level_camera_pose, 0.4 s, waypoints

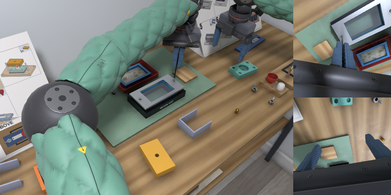R 313 530 786, 0 100 0, 64 0 -77, 100. L 130 538 710, 0 100 -7, -100 0 3, 4. Base. Camera 667, 4 70 71, 100 -6 0
R578632446500600500564500423100 L533635428500600493400500503004 B500500500

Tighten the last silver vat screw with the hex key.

L532634428504600496436500423000
